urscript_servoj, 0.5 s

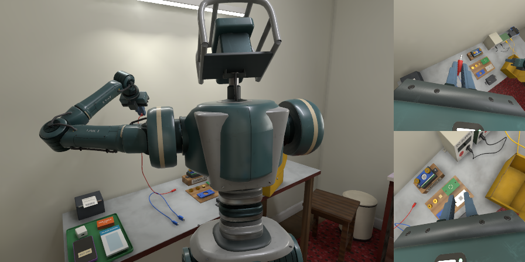R joints 74 31 -78 101 -131 88 73, 546 -114 237, 48 -6 -88, -10 -99 1, 22. L joints 89 77 -52 121 -93 82 29, 454 308 493, 68 -18 -71, -27 -96 -1, 10. Torso joints 494. Base. Camera -580 195 629, 96 -13 -23, -14 -99 -4
servoj([1.2858, 0.5394, -1.3688, 1.7601, -2.2859, 1.5315, 1.2718]) # right
rq_move(204) # right
servoj([1.5462, 1.3491, -0.9053, 2.1168, -1.6244, 1.4343, 0.5042]) # left
rq_move(231) # left
set_torso([0.494])
set_base([0.000, 0.000, 0.0000])

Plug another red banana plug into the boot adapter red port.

servoj([1.2869, 0.5369, -1.3694, 1.7608, -2.2866, 1.5344, 1.2739]) # right
servoj([1.5439, 1.3552, -0.9048, 2.1171, -1.6213, 1.4299, 0.4999]) # left
rq_move(254) # left
set_base([0.001, 0.007, 0.0503])
